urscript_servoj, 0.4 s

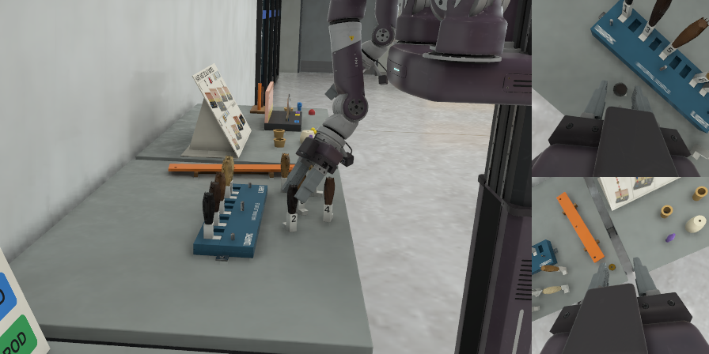R joints 78 27 39 115 -63 -39 -1, 248 -481 235, 60 -15 -79, -25 -97 0, 46. L joints -52 61 32 98 70 -39 18, 340 43 91, 50 33 -80, 54 -84 -1, 46. Torso joints 886. Base. Camera 327 1191 474, 7 -95 -29, -100 -8 3
servoj([1.3654, 0.4777, 0.6750, 2.0066, -1.0964, -0.6760, -0.0224]) # right
rq_move(130) # right
servoj([-0.9108, 1.0676, 0.5595, 1.7188, 1.2305, -0.6806, 0.3150]) # left
rq_move(130) # left
set_torso([0.886])
set_base([0.000, 0.000, 0.0000])

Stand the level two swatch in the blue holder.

servoj([-0.9091, 1.0444, 0.5674, 1.7378, 1.2108, -0.6853, 0.3166]) # left
rq_move(222) # left
